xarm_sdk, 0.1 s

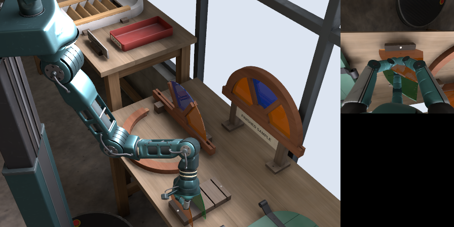R 439 -174 107, -6 12 -99, 4 99 12, 0, tips 0 -6 151, 6 3 151, -10 6 152. Base. Camera 315 -1033 1329, 7 74 -67, 100 -9 -1
arm.set_servo_cartesian([439.4, -174.4, 106.5, 173.1, -3.8, 178.1])
arm.set_gripper_position(0)
arm.move_thumb(0.0, -6.3, 151.0)
arm.move_index(5.6, 3.2, 150.8)
arm.move_middle(-9.8, 5.6, 152.3)
base.move(0.0, 0.0, 0.0)

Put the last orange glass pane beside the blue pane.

arm.set_servo_cartesian([439.4, -174.4, 115.5, 173.1, -3.8, 178.1])
arm.set_gripper_position(153)
arm.move_thumb(0.0, 15.6, 136.1)
arm.move_index(-21.4, -12.2, 127.8)
arm.move_middle(21.4, -12.9, 126.8)
